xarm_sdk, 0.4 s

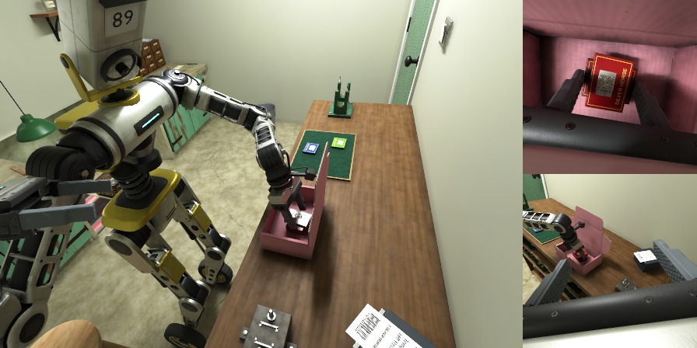R 257 -318 390, 80 55 -24, 60 -72 35, 110. L 497 8 44, 35 -7 -93, -19 -98 0, 66. Camera 595 -511 639, -27 73 -63, 96 28 -9
right.set_servo_cartesian([256.9, -317.7, 389.9, 124.0, -64.8, 93.2])
right.set_gripper_position(850)
left.set_servo_cartesian([496.7, 8.4, 44.4, -179.9, -20.8, -11.0])
left.set_gripper_position(513)

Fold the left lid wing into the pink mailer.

right.set_servo_cartesian([256.8, -317.8, 389.8, 124.0, -64.8, 93.2])
left.set_servo_cartesian([494.1, 9.5, 57.5, -179.9, -20.8, -11.1])
left.set_gripper_position(515)
